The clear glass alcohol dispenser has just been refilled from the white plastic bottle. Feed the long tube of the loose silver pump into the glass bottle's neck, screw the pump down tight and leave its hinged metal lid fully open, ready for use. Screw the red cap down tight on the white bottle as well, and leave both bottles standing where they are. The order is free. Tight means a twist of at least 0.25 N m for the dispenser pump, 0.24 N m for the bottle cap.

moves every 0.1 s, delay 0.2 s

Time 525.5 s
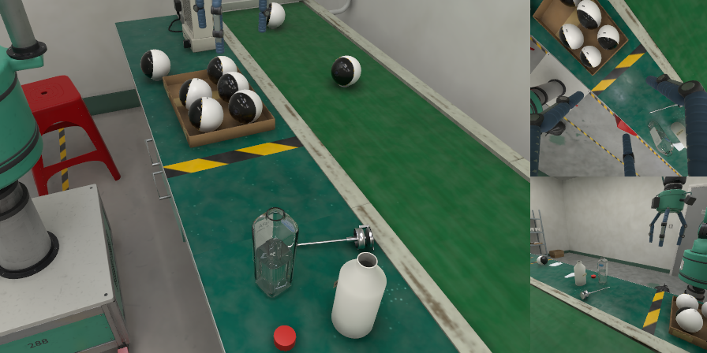C541 R481592461500600500593500537128e369456465

hold
R500496498500499500500
R501490495500496500497
R503480490500492500500
R504469484500487500496
R505458477500483500500
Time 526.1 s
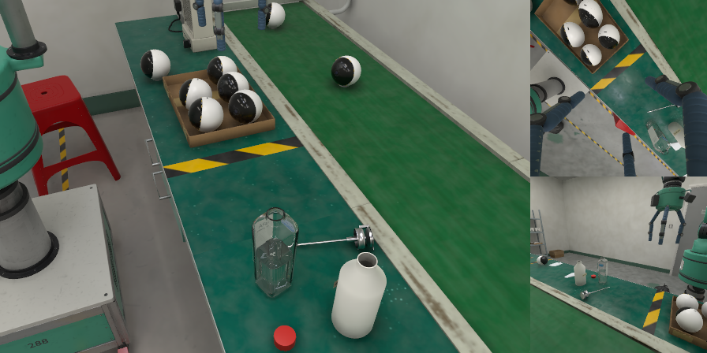C541 R481587459500600500590500543125e367455464

R506451473500480500496
R507454470500477500500
R508462467500475501494
R509478462499471501500
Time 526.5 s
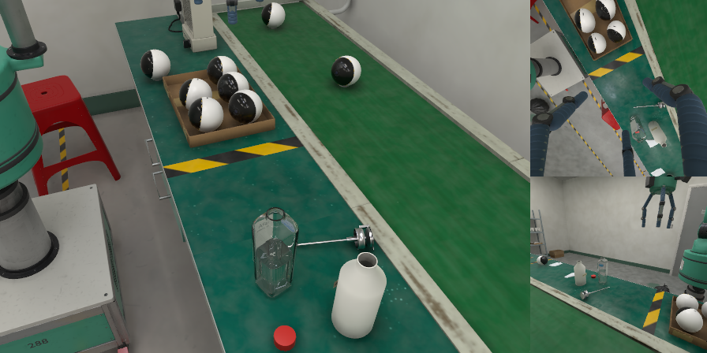C541 R484568448501600501574499568117e363452461

R511496457499467500494
R511511452499464500500
R512520448499461500493
R513525447499459500500
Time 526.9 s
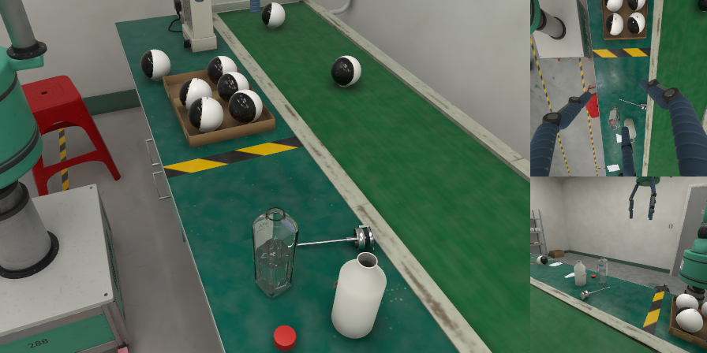C541 R488564430500600501533499594105e368454454

R512527447499459500494
R512526447499459500500
R513526446499459499494
R513526446499460499500
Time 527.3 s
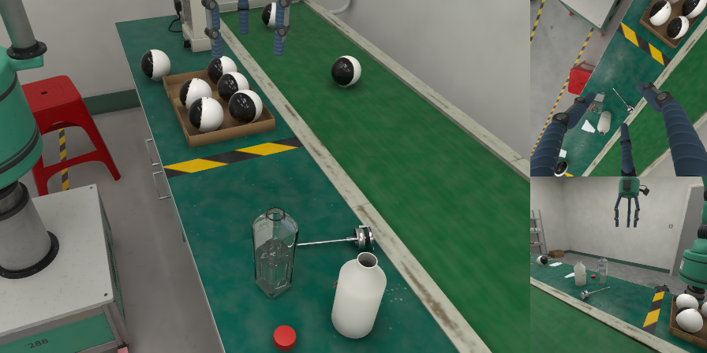C541 R493575407499600501472499596091e379461444

R513527447499459499493
R513527447499459499500
R512526446499459499494
R512527448499460499500
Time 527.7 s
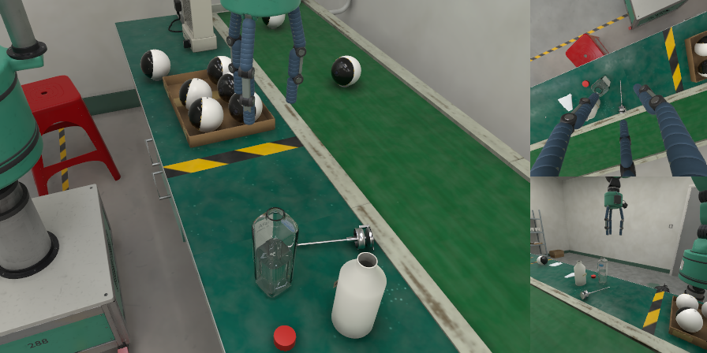C541 R499586383500600501422499562078e389471432

R512529451498462499496
R511535455498466499500
R510541462499471499500
R508548469499476499500
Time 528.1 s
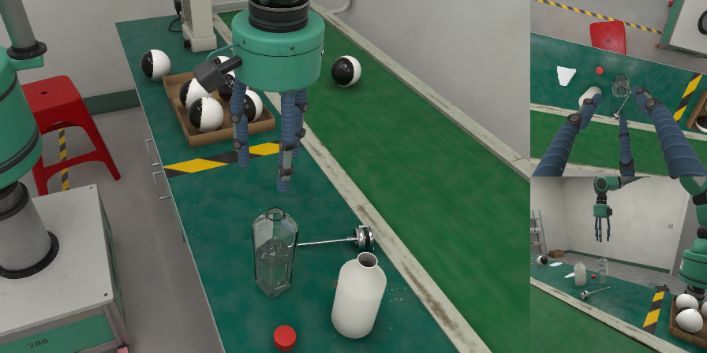C541 R504599362500600501401499510068e398483419

R506553476499481499495
R505556479498484499500
R505558480499485499500
R505558482499485499500
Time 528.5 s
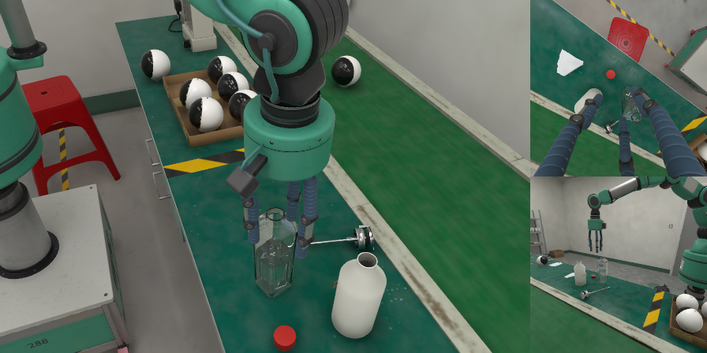C541 R507621350499600501402500479063e406497410

R505558482499486499497
R504555485499488499500
R503549489499491499500
R502537494499494499500
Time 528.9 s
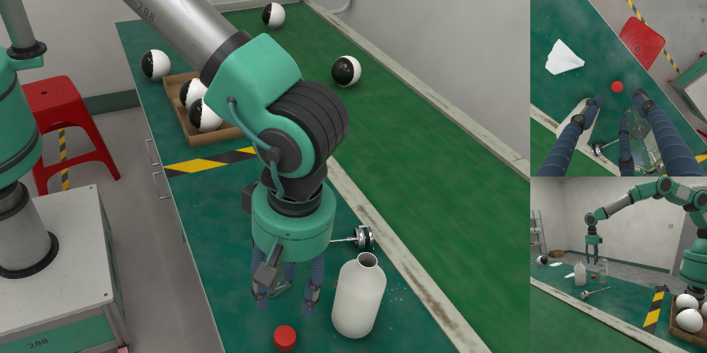C541 R508645342499600501409500459060e412514403

R502525498499497499500
R501513499
R501504500
hold
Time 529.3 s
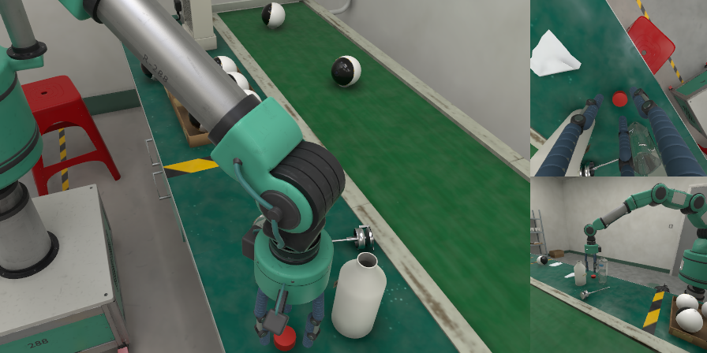C541 R509657340500600500411500454060e415521400

hold
R500500501
R499503501
R499506501500500500497
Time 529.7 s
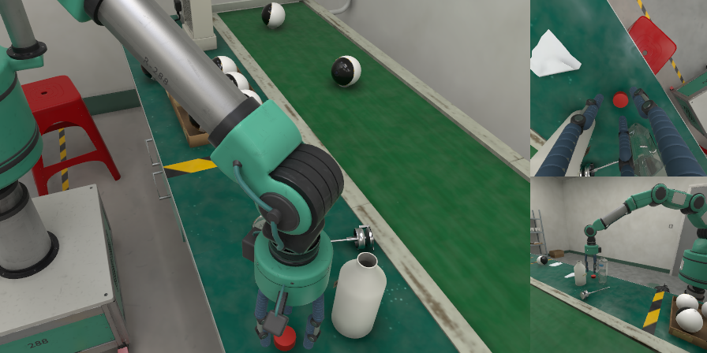C541 R509657341500600500411500454060e415521400

R499513501
R499518502500500500495
R499521503
R499519503
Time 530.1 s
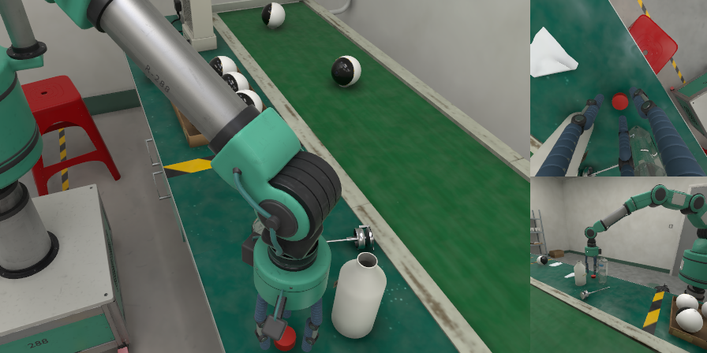C541 R509661341500600500411500454055e415523400

R499514502
R499509501
R500504501
hold
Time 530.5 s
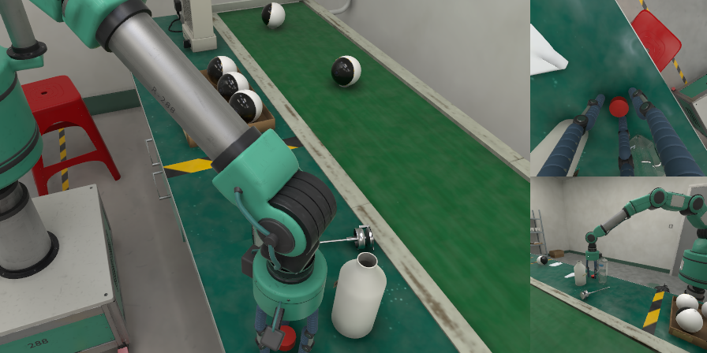C541 R508669342500600500411500454055e417527400

hold
R500502500500500500490
R500502500500500500490
R500502500500500500490
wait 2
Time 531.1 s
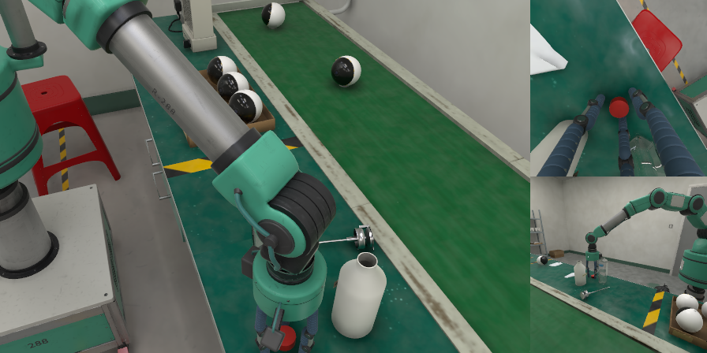C541 R508669342500600500411500454055e417528400

R499502500500500500460
R499502500500500500490
R499502500500500500490
R499502500500500500490
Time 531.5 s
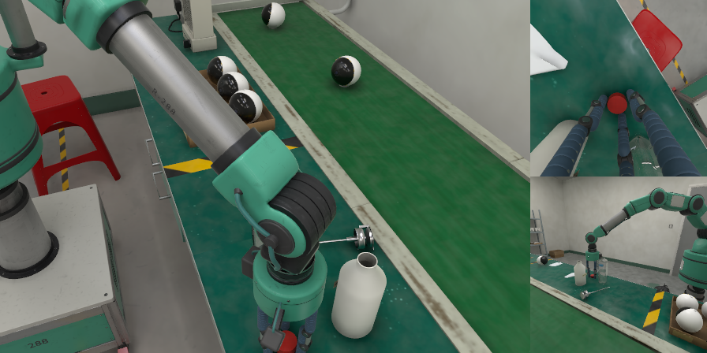C541 R508669342500600500411500454045e417527400

R500502500500500500464
hold
hold
hold
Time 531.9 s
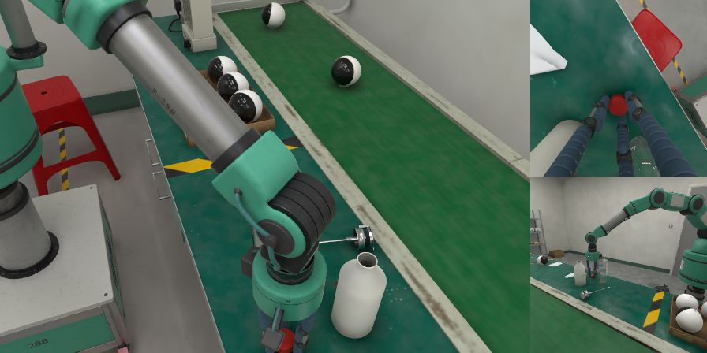C541 R508669342500600500411500454035e417527400

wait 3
R500498501
R501492501500499500500
R503480502500498499500
R505469503499496499500
R506458505499494499500
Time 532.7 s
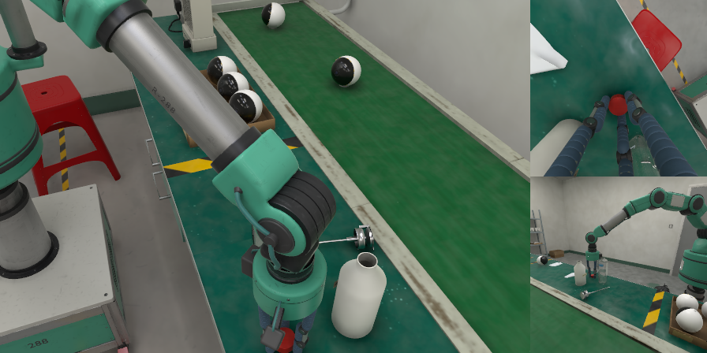C541 R509667342500600500412500453035e416525401

R508451507499493498500
R510446508499492498500
R510446509499491498500
R512449510498489498500
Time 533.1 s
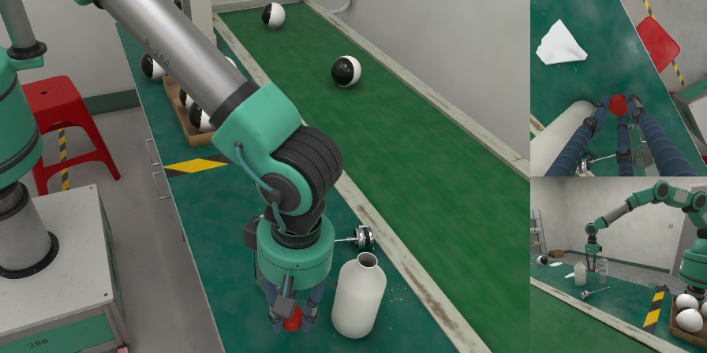C541 R512648345504600498416502445035e413512405

R514452512498489497500
R516461514498489497500
R515473513498490497500
R513485510498492497500
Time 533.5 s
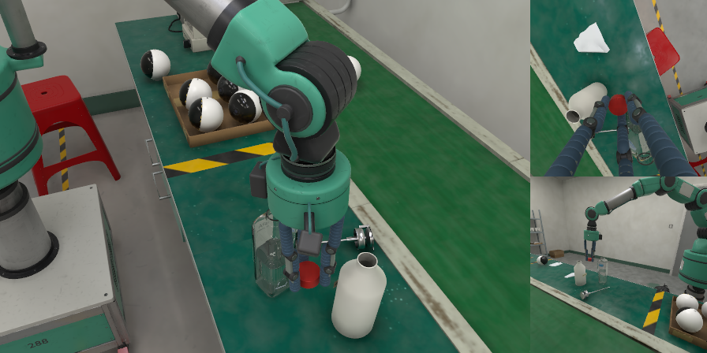C541 R518627350508600496426503432035e409502411

R511492508498494498500
R506498505499496499500
hold
R499500500500500499500
